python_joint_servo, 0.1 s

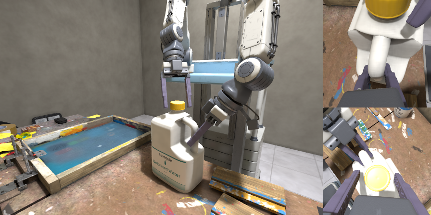R joints -25 35 107 30 17 -49, 735 64 267, 29 30 -91, 73 -68 1, 66. L joints 10 54 100 58 42 -140, 745 129 164, 10 -56 -82, -98 -18 0, 24. Torso joints 767. Camera 1149 325 381, -76 -60 -25, -62 79 -1
right.servo_j([-0.432, 0.607, 1.871, 0.523, 0.303, -0.862])
right.gripper.move(0.066)
left.servo_j([0.181, 0.947, 1.744, 1.015, 0.740, -2.440])
left.gripper.move(0.024)
torso.move(0.767)

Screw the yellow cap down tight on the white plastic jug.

right.servo_j([-0.449, 0.645, 1.752, 0.256, 0.469, -0.863])
left.servo_j([0.181, 0.947, 1.744, 1.015, 0.740, -2.441])
left.gripper.move(0.022)
